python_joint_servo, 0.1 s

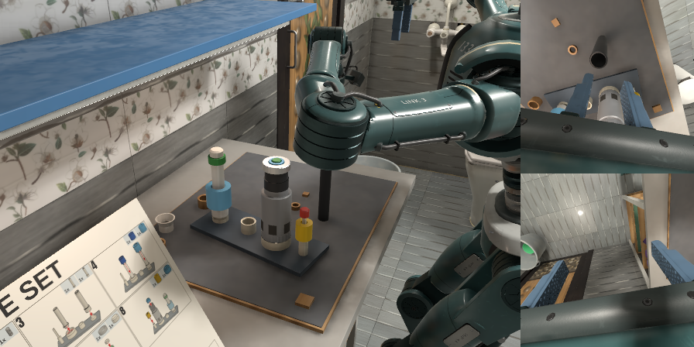R joints 139 70 -101 120 -57 111 -125, 309 -298 1190, 0 0 -100, 0 100 0, 110. L joints 93 55 -80 128 -81 99 -56, 344 195 1039, 0 0 -100, -77 64 0, 37. Torso joints 412. Base. Camera 67 1016 1427, 40 -79 -46, -89 -45 -1
right.servo_j([2.422, 1.215, -1.762, 2.088, -0.995, 1.943, -2.187])
right.gripper.move(0.110)
left.servo_j([1.622, 0.967, -1.401, 2.236, -1.414, 1.723, -0.985])
left.gripper.move(0.037)
torso.move(0.412)
base.move(0.000, 0.000, 0.000)

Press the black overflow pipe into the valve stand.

right.servo_j([2.420, 1.217, -1.764, 2.093, -0.997, 1.939, -2.185])
left.servo_j([1.602, 0.888, -1.414, 2.233, -1.443, 1.696, -0.886])
torso.move(0.414)
